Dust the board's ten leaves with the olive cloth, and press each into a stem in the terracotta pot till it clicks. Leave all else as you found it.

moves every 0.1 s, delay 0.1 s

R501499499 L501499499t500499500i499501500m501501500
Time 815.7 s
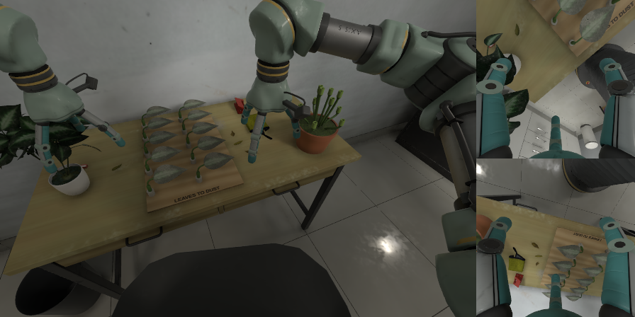C546 R512576347500600500401500490142t500418647i571541647m429541647e578530326 L403578341500600500599500510142t500582647i571459647m429459647e369533281 E494546

R508502495 L506501499500495500500t500496501i495503502m505503502
R518508489500502500500 L513504499500488500500t500487504i483510505m517510505
R533516481500503500500 L520508499500481500500t500497501i495502502m504502502
R546523474500503500500 L525510499500476500500t500484503i479512504m521512504
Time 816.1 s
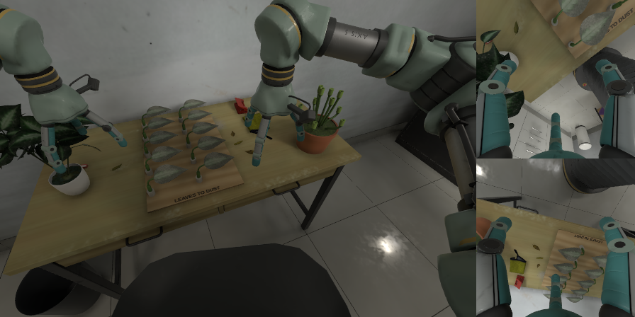C546 R518579344500600500400500491142t500418647i571541647m429541647e584532324 L407580341500600500597500523126t500573649i560465650m439465650e370535283 E494546

R555527469500503500500 L527513498500473500500t500503497i505497496m495497496
R558529466500503500500 L529514498500471500500t500502497i506497496
R558530466500503500500 L529517496500471500500t500504497i508495496m492495496
R558530466500503500500 L529519495500471500500t500492501i493504501m507504501
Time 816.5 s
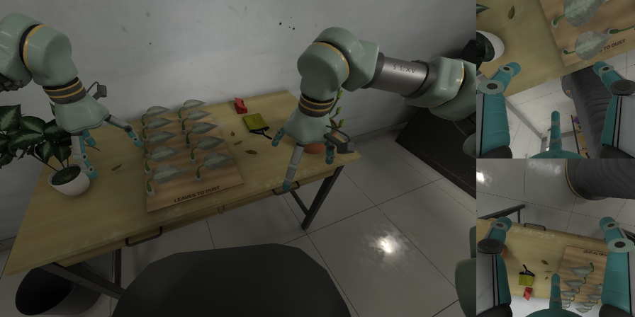C546 R535589334500600501400500495142t500418647i571541647m429541647e599539317 L415585341500600500586500551128t500573647i562464648m438464648e371539286 E494546

R558529466499503500500 L528521493500471500500t500477502i474515502m527515502
R557529466 L526521492500471500500t500493500i497502500m504502500
R557529466500502500500 L523522489500471500500t500487499i488507500m512507500
R557530466500502500500 L520523487500471500500t500509498i510494497m489494497
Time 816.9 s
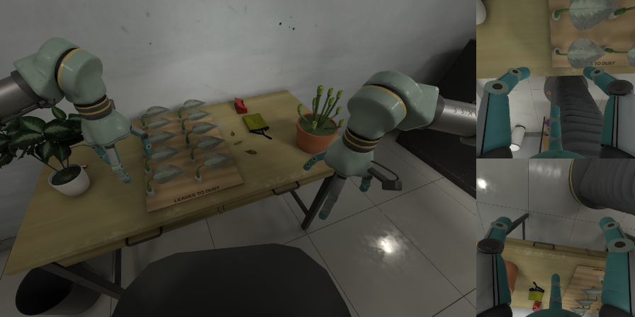C546 R559601321500600500400500498142t500418647i571541647m429541647e624548295 L426594338500600500558500581099t500559648i550471649m451471649e375548292 E494546

R557529466500503500500 L515525485500471500500t500506499i506497498m495497498e504530503
R557529466500503499500 L511525483500471500500t500506499i506497498m494497498
R554527468500503499500 L505525481500471500500t500497499i499501499m501501499
R551526470500503499500 L500524479500471500500i501499499m499499499
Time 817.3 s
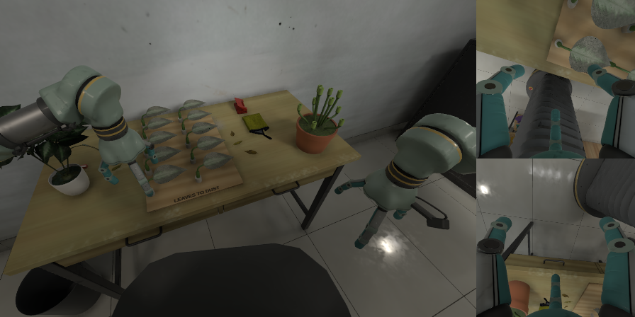C546 R577611311500600500400500501142t500418647i571541647m429541647e635551275 L431602333500600500530500596109t500563647i554469647m446469647e376556292 E494546

R544522474500503500500 L495524478500471500500t500495500i500500499m500500499
R537519477500503500500 L491524477500471500500t500489500i491505500m509505500
R528514483 L488523476500472500500t500498500i496502500m504502500
R520510487 L485521475500472500500t500498500i493504500m507504500
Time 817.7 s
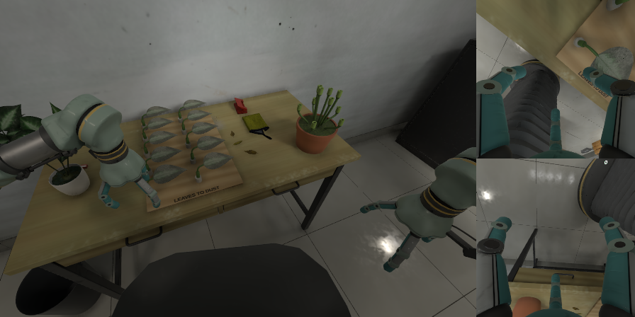C546 R593620302499600500400499505142t500418647i571541647m429541647e640549253 L429611326500600500493500600096t500554647i549471647m451471647e373565288 E494546

R512505492 L483520475500472500500t500487499i480511498m520512498
L481518476500471500500t500501500i498501500m502501500
L481516478500471500500t500501500i501500500m499500500
R500499499 L481514480500471500500t500499500i503498500m497498500e489516473
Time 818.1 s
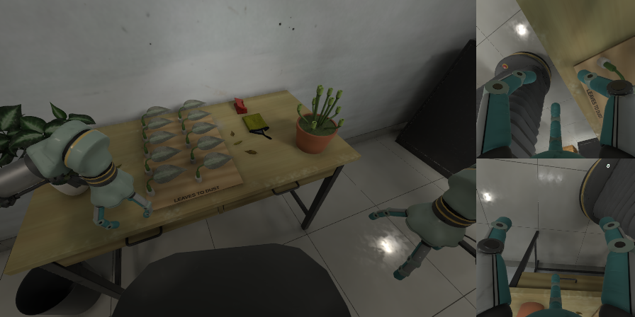C546 R597622300500600500400500505142t500418647i571541647m429541647e641548246 L422619316500600500454500589082t500552647i541476647m459476647e366573276 E494546

L483512482500476500500t500498500i502499500m498499500
L485510484500483500500
L490506489500491500500
hold
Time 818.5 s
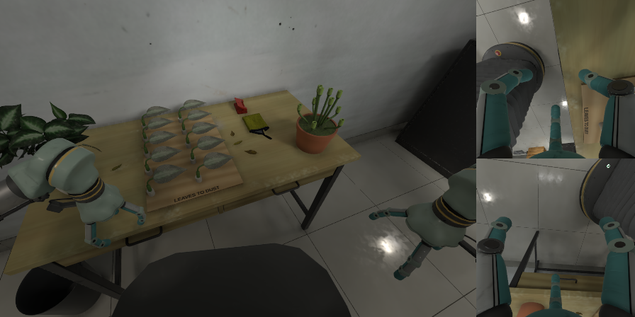C546 R598622300500600500400500505142t500418647i571541647m429541647e641548246 L417623311500600500434500576083t500550647i543475647m457475647e364577269 E494546

L498500498500499500500
hold
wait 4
R499497498 L500498498
hold
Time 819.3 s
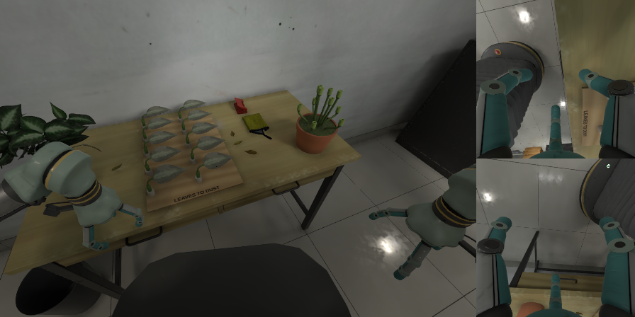C546 R598622300500600500400500505142t500418647i571541647m429541647e641548246 L416624310500600500433500574083t500550647i543475647m457475647e363577267 E494546

hold
hold
L499498499
R500495499e500498502 L499494499e500496500
R500487499e500491502 L499487499e500489501
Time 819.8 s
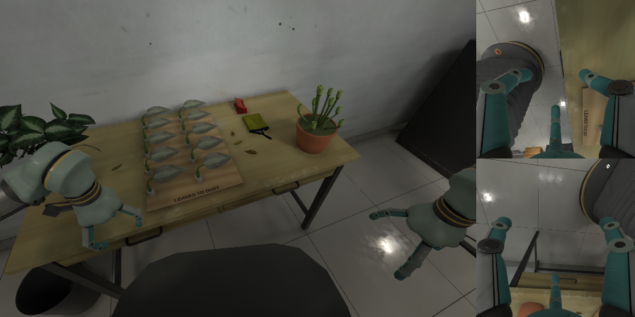C546 R597622299500600500400500505142t500418647i571541647m429541647e641548246 L416623310500600500433500574083t500550647i543475647m457475647e363577266 E494546

R500478500e500484502 L500479499e500482502
R499475499e500481502 L500475499e500478502
R499474499e500479502 L500474499e501477502
R500475499e500478502 L500476499e501477501
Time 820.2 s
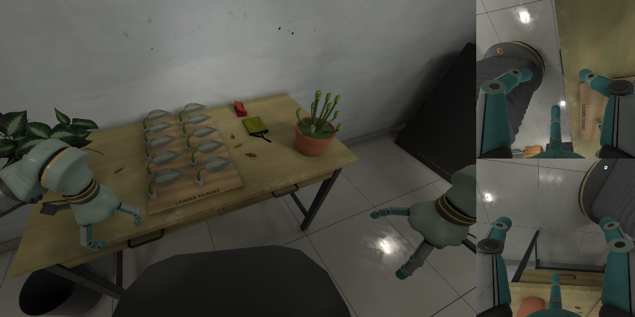C546 R597620299500600500400500505142t500418647i571541647m429541647e641549246 L416622310500600500433500574083t500550647i543475647m457475647e363577267 E494546

R500476499e500477502 L500477499e501477501
R500476499500501500500e500477502 L500477499e501478500
R500475499e500476503 L499475499e501476500
R500473499e500474503 L499473499e501474501
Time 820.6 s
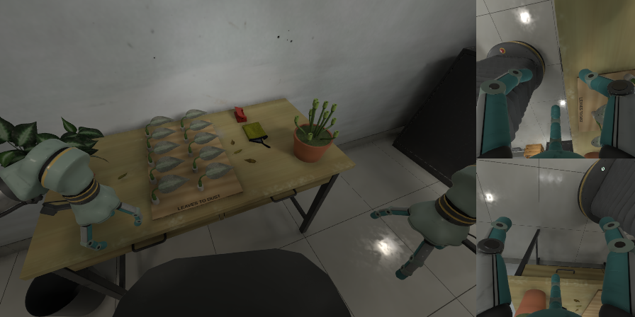C546 R597620299500600500400500506142t500418647i571541647m429541647e641548245 L416622310500600500433500574083t500550647i543475647m457475647e363576267 E494546

R500474499e500474503 L499474499e500475501
R499476499e500477503 L500477499e501478501
R499477499e500478503 L500478499e501478501
R499480499e500478503 L500481499e501479500
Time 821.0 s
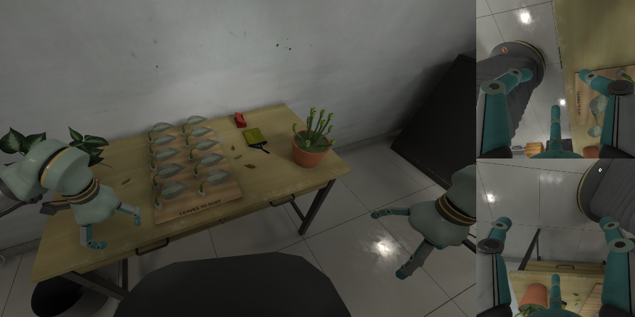C546 R597620299500600500400500506142t500418647i571541647m429541647e641549246 L416622310500600500433500574083t500550647i543475647m457475647e363577267 E494546

R500487499e500483504 L500487499e501485499
hold
hold
hold
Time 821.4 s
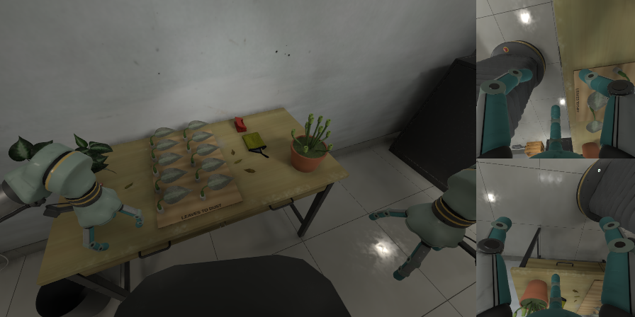C546 R597622299500600500400500506142t500418647i571541647m429541647e641549246 L416624310500600500433500574083t500550647i543475647m457475647e363577266 E494546

hold
hold
L499498499
B503497496
B512489487
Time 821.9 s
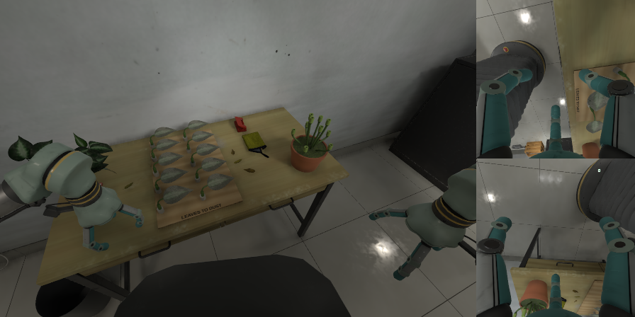C546 R598622299500600500400500506142t500418647i571541647m429541647e642549246 L416624310500600500433500574083t500550647i543475647m457475647e363577267 E494546

B524478475
B534468464
B540462457
B542460455
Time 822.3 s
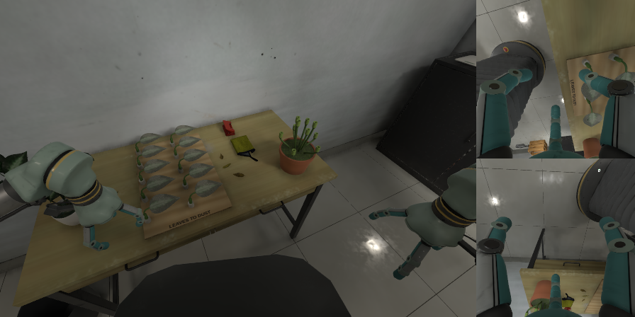C546 R599622300500600500400500506142t500418647i571541647m429541647e645549248 L417624311500600500433500574083t500550647i543475647m457475647e368578274 E494546

B539462457
B533468464
B523478474
B512489487
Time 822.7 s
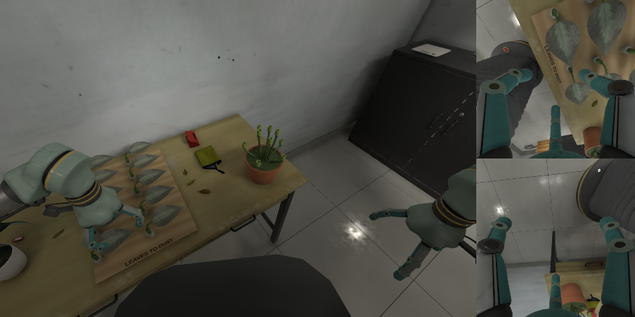C546 R597623298499600500400499506142t500418647i571541647m429541647e641548243 L416624309500600499433500574083t500550647i543475647m457475647e362577265 E494546

B507495492
B514493487
B526485475
B538477464
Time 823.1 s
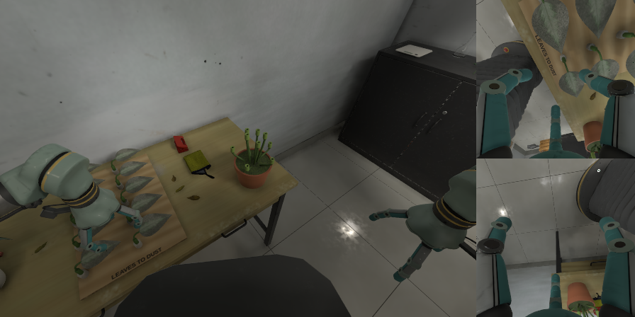C546 R597621300500600501400500506142t500418647i571541647m429541647e642549248 L416624310500600501433500574083t500550647i543475647m457475647e363577267 E494546

B546472457
B549470455
B546471457
B539476463
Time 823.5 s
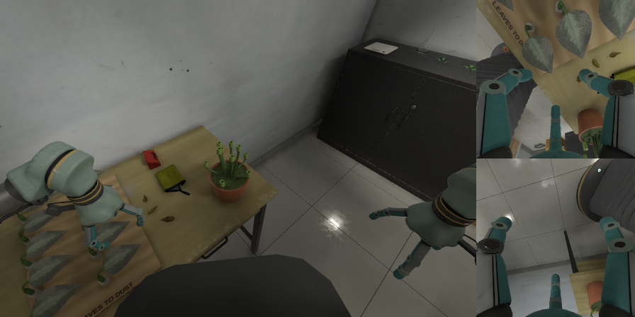C546 R598623299500600500400500506142t500418647i571541647m429541647e641549245 L417624310500600499433500574083t500550647i543475647m457475647e363577266 E494546

B528483472
B515491484
hold
hold
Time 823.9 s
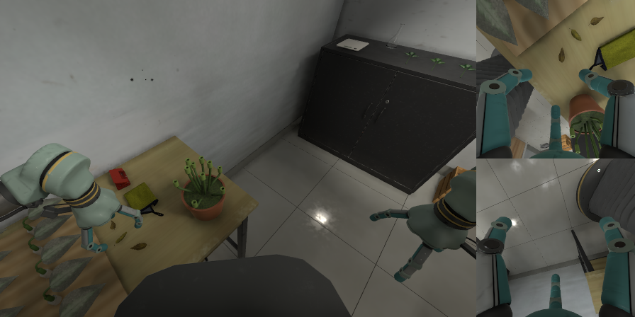C546 R597622298499600500400499506142t500418647i571541647m429541647e640548243 L416624308500600500433500574083t500550647i543475647m457475647e361577263 E494546

hold
hold
hold
hold
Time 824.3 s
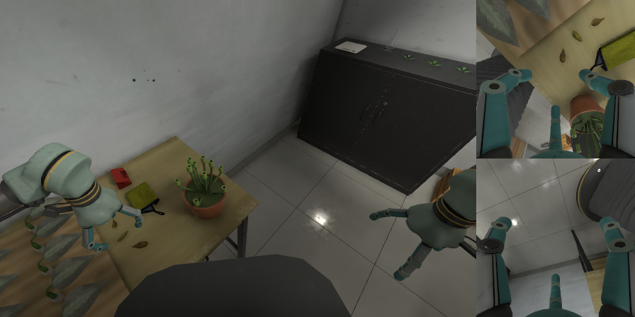C546 R598622300500600500400500506142t500418647i571541647m429541647e642549247 L417624310500600500433500574083t500550647i543475647m457475647e363577267 E494546

hold
hold
hold
hold
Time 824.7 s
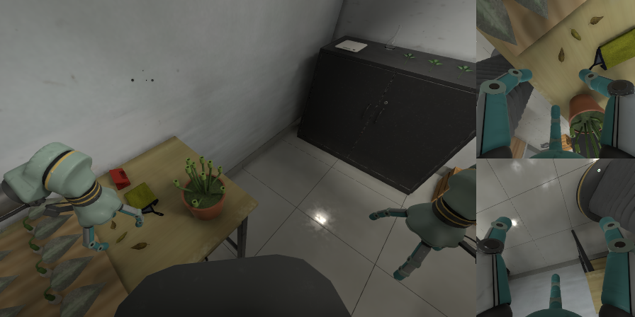C546 R597622299500600500400500506142t500418647i571541647m429541647e641549245 L416624310500600500433500574083t500550647i543475647m457475647e363577266 E494546

hold
hold
E508500
E531500
